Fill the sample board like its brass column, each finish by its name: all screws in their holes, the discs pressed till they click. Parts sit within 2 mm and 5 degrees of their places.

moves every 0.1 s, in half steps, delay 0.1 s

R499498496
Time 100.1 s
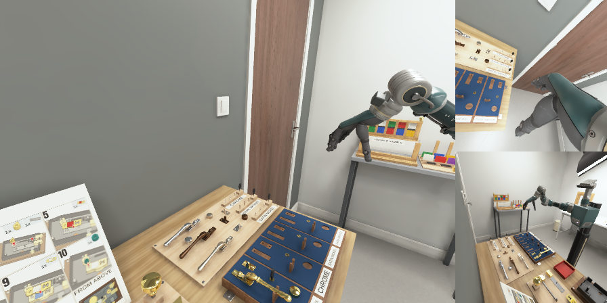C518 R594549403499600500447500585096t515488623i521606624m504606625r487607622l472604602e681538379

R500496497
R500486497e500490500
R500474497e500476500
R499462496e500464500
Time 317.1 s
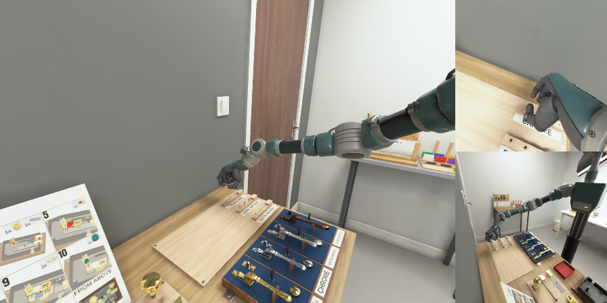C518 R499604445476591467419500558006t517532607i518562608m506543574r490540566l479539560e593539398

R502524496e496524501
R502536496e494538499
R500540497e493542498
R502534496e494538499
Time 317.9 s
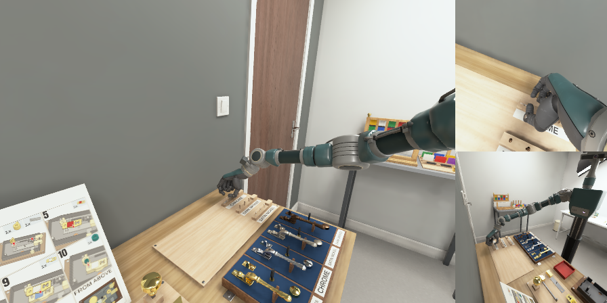C518 R499614445476591467419500558006t517532607i518562608m506543574r490540566l479539560e593548398

hold
R502514496
R501528494501502502500
R502530493
R502524493500502500500
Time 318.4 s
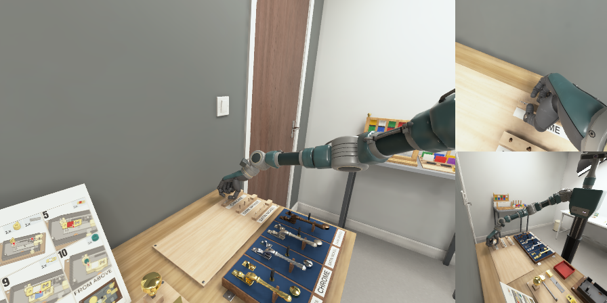C518 R499618445475591467419499559006t517532607i518562608m506543574r490540566l479539560e591550396

R502512496500502500500
hold
hold
Rt500502500i500497500
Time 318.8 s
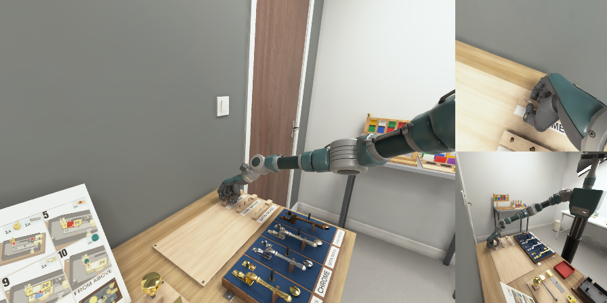C518 R499620445475591468420499560006t518532606i518562608m506543574r490540566l479539560e590551396

Rt500505500i501495500
hold
Ri500495500
Ri500500499
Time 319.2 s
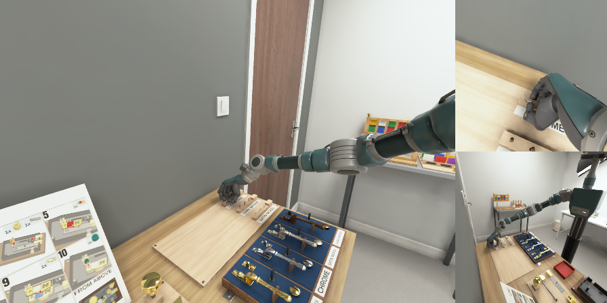C518 R499620445475591468420499560000t518536606i519559608m506543574r490540566l479539560e590551396

Ri500500499
R502500493t499502500
Rt499502501
Rt499502501
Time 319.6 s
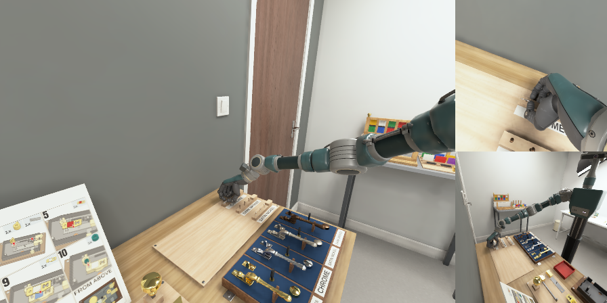C518 R499620445475591468420499560000t518537606i518559608m506543574r490540566l479539560e590551396

Rt500502501
Rt500503501
hold
Rt499502500
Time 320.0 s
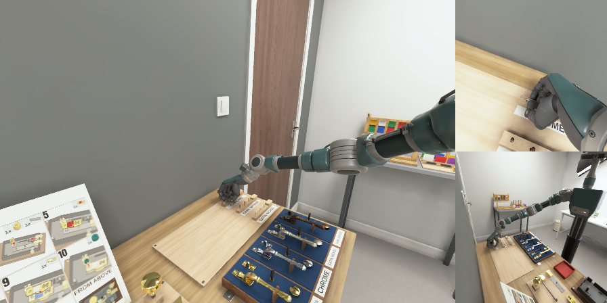C518 R499620445475591468420499560000t518540606i518559608m506543574r490540566l479539560e590551396

Rt499498500
Rt499500499i500497499m500500499r500500499l500501499
Rm500500497r500500497l500500498
Rl500500497
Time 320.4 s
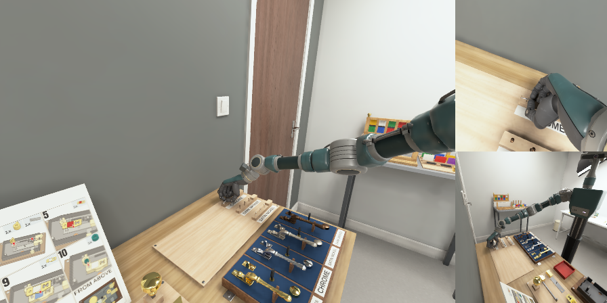C518 R499620445475591468420499560000t518541605i518559608m506543574r490540565l479539559e590551396

Rm500500497r500500497
Rm500500497r500501498l500501498
Rr500501498
hold
R503496495
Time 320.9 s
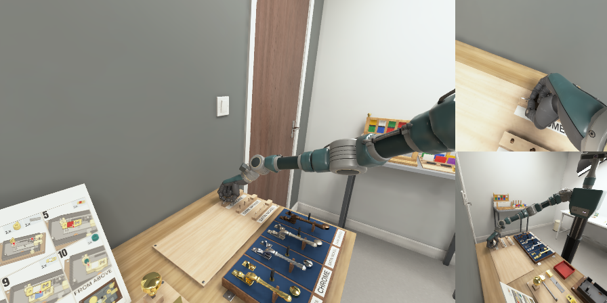C518 R499620445475591468420499560000t518541605i518558608m506544569r490541561l479540556e590551396

R502488496
R502476496l500500499
R502464496m500500499
R502466496
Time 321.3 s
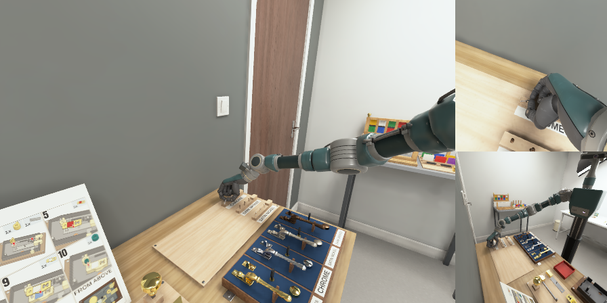C518 R499617445475591468420499560000t518541605i519557607m506543569r490541561l478540555e593550397

R502478496
Rt500502502i500496501m500500506r500499505l501499505
Rt500502501
Rt500502501i501496500
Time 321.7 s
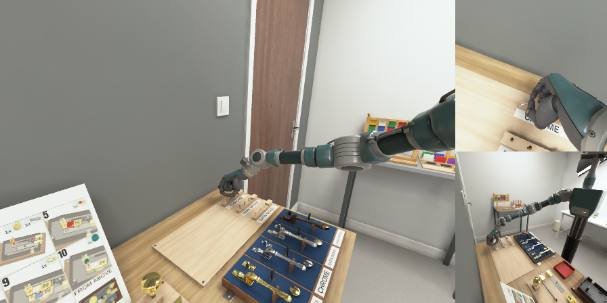C518 R499614445475591468420499560000t518542606i519555608m506543571r490540564l479539558e594549398

Rt500501499l500500501
Rt500502498i500497498m500500498r500501498l500500498
Rt500503498i500497498m500500497r500500497
Rm500500497r500500497l500500497
Rm500500497r500500497
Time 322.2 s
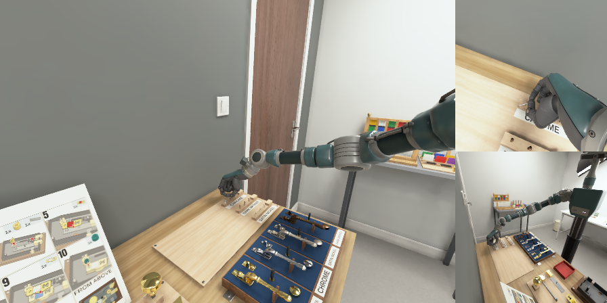C518 R499614445475591468420499560000t517542606i519554608m506543571r490540564l479539558e594549398

Rl500501498
Rr499501498
Rl500501499
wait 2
Rt501502499i501498499
R502496496m500501499
R501496494
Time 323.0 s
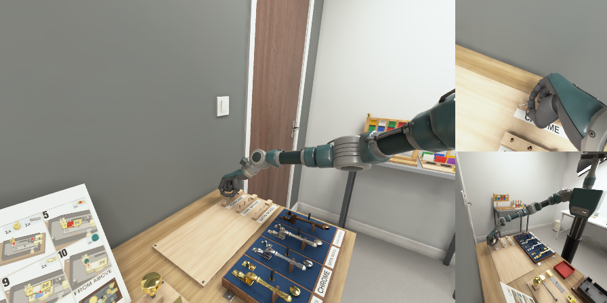C518 R499614445475591468420499560000t518542606i519554608m506544569r490541561l478540555e594549398

hold
hold
R501496494508488494500
R498496491517476489500t500500499i500500499m500499501r500500501
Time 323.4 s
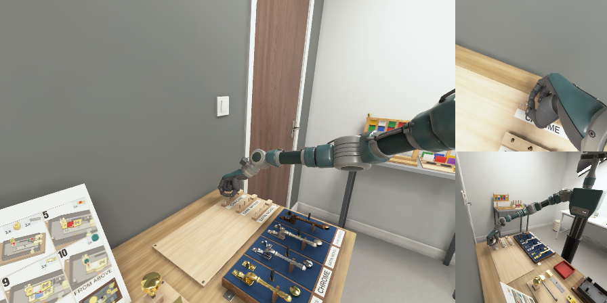C518 R499614445478592469418500557000t518542606i520554608m506544568r490541561l478540555e594549398

R495496491521472488500t499494500i499505500m500499503r500500502l500500502
R495498491520472489500t500490500i499509500m500500505r501498503
R496496493521472491500t500490501i499508500m500500505r500499503
R498496491522470492500i499505500m500500502r500500502l500500502
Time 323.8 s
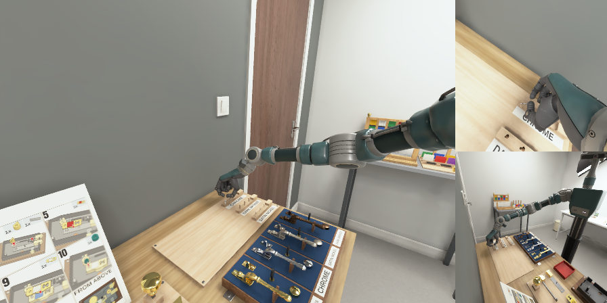C518 R498614444491597479408499539004t518534606i519561608m506544573r490539564l478540557e590547398

R500496490522470492500t500498500i499501500m500500502r500500502
R500498490522472492500m500500501r500500502
R497498490522472495500l501499501
R498498491520472496500l501499501
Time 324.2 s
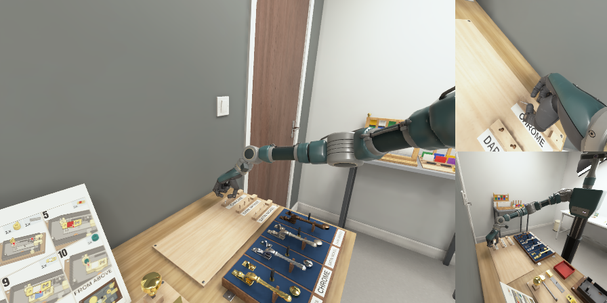C518 R498614444499600494402500519007t518532606i518563608m506543574r490540566l478540559e588546398

R499498493514482499500
hold
hold
hold
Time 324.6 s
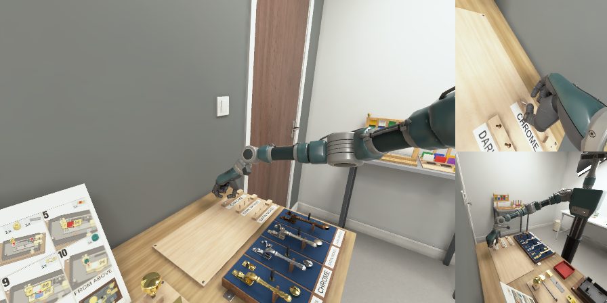C518 R498614443499600501401499511006t518532606i518563608m506543574r490540566l479539560e589546398

hold
R502512496500498500500
R501524494500496500500
R501528494500494500500
R502522496
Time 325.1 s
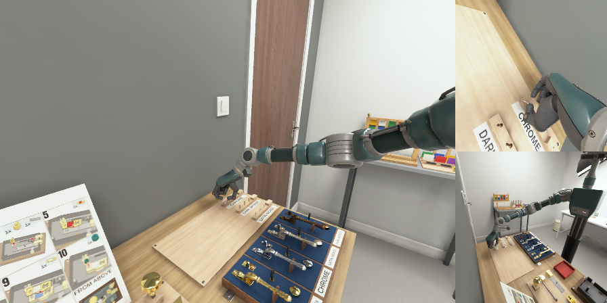C518 R498618443500600500400500509006t518532606i518563608m506543574r490540566l479539560e586548396

R502512496500498500500
hold
hold
Rt500502500i500498500
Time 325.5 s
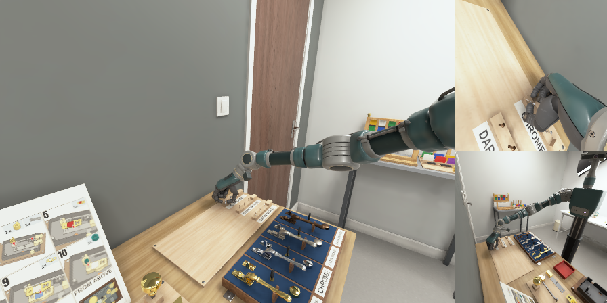C518 R498620443499600500400499507006t518532606i518562608m506543574r490540566l479539560e584548396

Rt500505500i501495500
hold
Ri500496500
Ri500496500
Rt500501500i500496501
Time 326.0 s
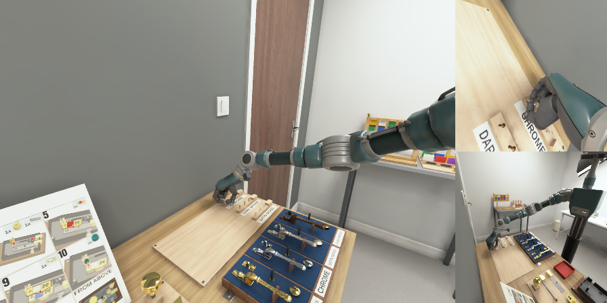C518 R498620443499600500400499507000t518537606i519557607m506543574r490540566l479539560e584548395

Rt500501500i500496501
Rt500502500i501496500
Rt500503500i501496500
Rt500504500i500497500
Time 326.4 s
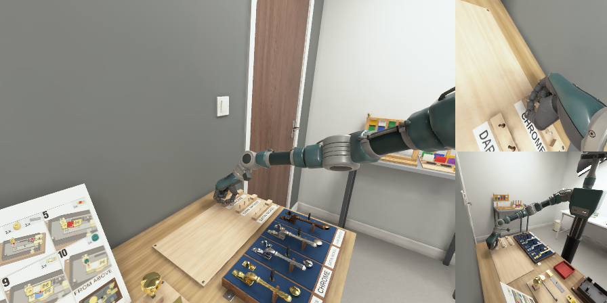C518 R498620443499600500400499507000t518538606i519552607m506543574r490540566l479539560e584548396

Rt500504500
Rt500501499i500499499m500500499r500501499
Rt501503498i501497498m500500497r500500497l500500497
hold
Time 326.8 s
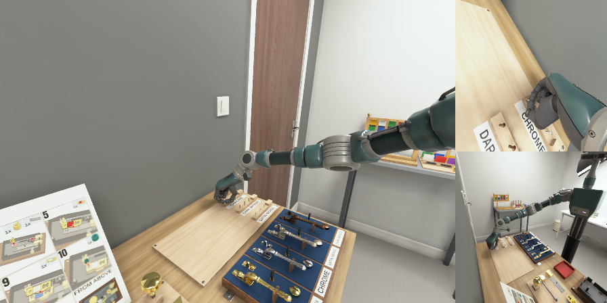C518 R498620443499600500400499507000t518539606i519553608m506543573r490540565l479539559e584548396

Ri501496498m500500497r500500497l501500497
R503496495m500500497r500500497l501501498
R503486495
R502474496t500503498i500496498m500500497r500500497l500500498
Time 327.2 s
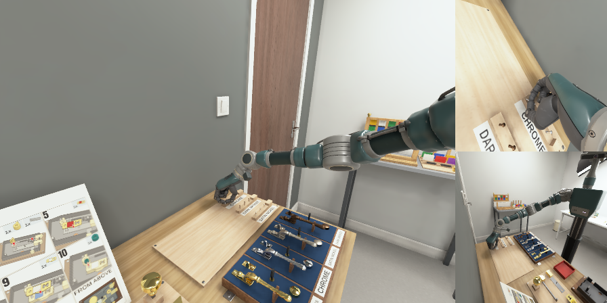C518 R498619443500600500400500507000t518539606i520552608m506544569r490540561l479540555e585548396

R500464497
R502464496m500500497r500501498l500500498
R502476496
hold
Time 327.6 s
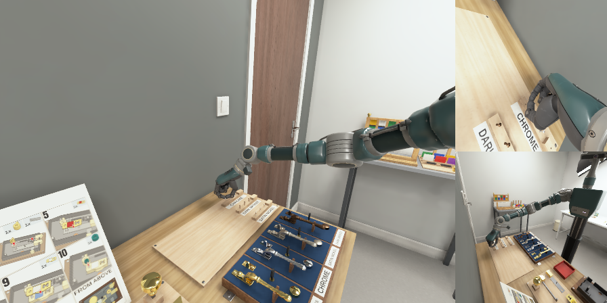C518 R498614443500600500400500507000t518539606i519552608m506544566r490540559l479540553e588546398

R500496497m500501498r500501499l500501499
hold
hold
Rr499501499
R501496489500504500500
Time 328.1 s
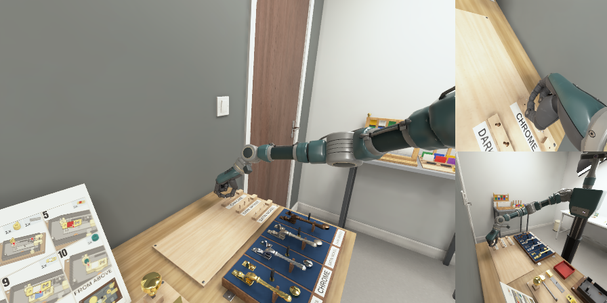C518 R498613443500600500400500507000t518539606i519552608m506545564r490541558l478541552e588546398

R498496476500512500500
R495496463500522500500e528496508
R495498450500528500500
R493498444500532500500
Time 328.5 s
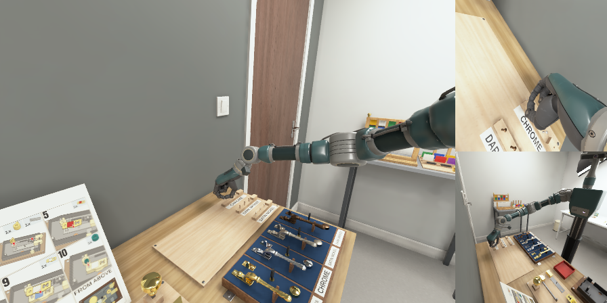C518 R497613438500600500402500518000t518539606i519552608m506545564r490542558l478541552e594546400

R493498441500534500500
R493502441500536500500
R493510441500536500500
R492522449498530501500
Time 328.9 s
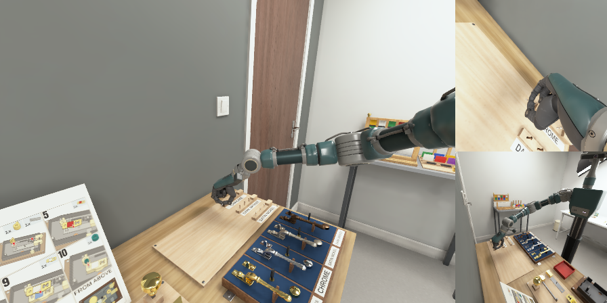C518 R495614426500600500409500542000t518539606i519552608m506545564r490542558l478541552e597548399

R495534465500522500500
R499538480500512500500
R500532490
R502520496
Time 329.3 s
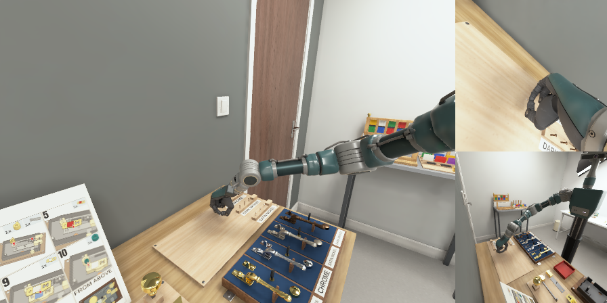C518 R494621420500600500416500554000t518539606i519552608m506545564r490542558l478541552e595553395

hold
hold
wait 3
R500498500
hold
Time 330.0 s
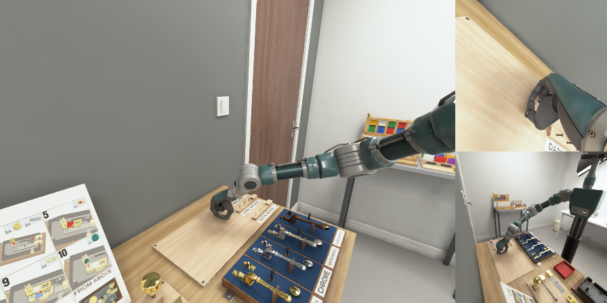C518 R494622420500600500415500553000t518539606i519552608m506545564r490542558l478541552e595553395

hold
hold
Rt500502500i501498499
Rt499500500i500499500
Rt500499500i500501500
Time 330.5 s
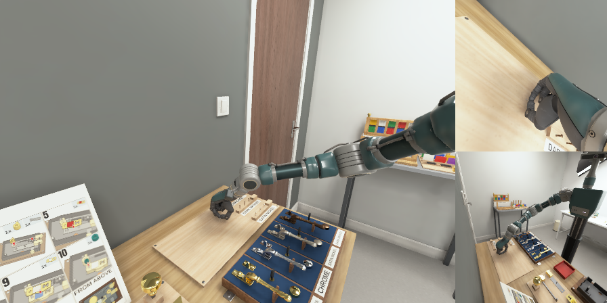C518 R494622421500600500415500553000t518539606i519552608m506545564r490542558l478541552e595553395

Rt500498500i499502500
Rt500496500i499506500m500500502r500500501l500500501
Rt500492501i499509500m500498504r500500502l500500503
Rt500495500i499508500m500498505r501497504
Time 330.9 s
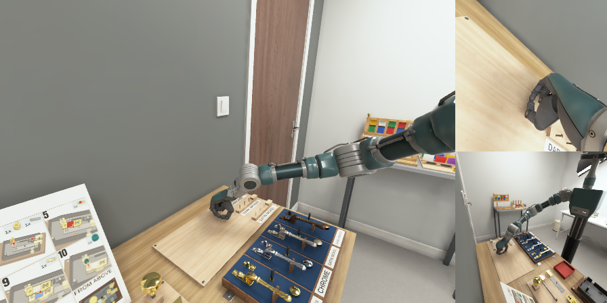C518 R494622421500600500415500553000t517536606i519556608m507544565r490542558l478541553e595553395

Rt500497500m500498504r500499505l501498505
Rm500501506r500499505l501498503
Rl501499503
Rr500500502
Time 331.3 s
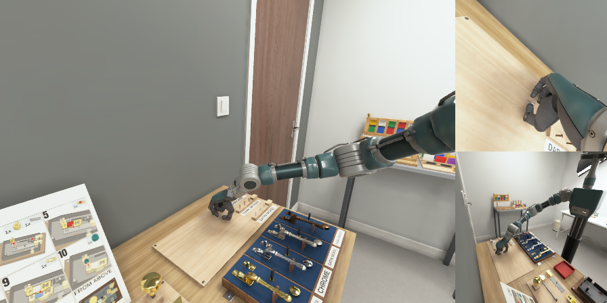C518 R494622421500600500415500553006t517532607i518563608m507543572r490540564l479539558e595553395

Rr500500502
Rl500500501
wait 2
R500488497
R502478499497502503500
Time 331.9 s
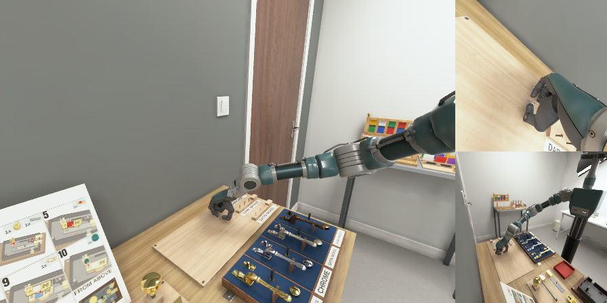C518 R494622421500600500415500553007t517532607i518563608m507544574r490540566l479539560e595553395

R503476500485502510500
R505484503474500516500
R507490505470500520500
R507490505470502520500
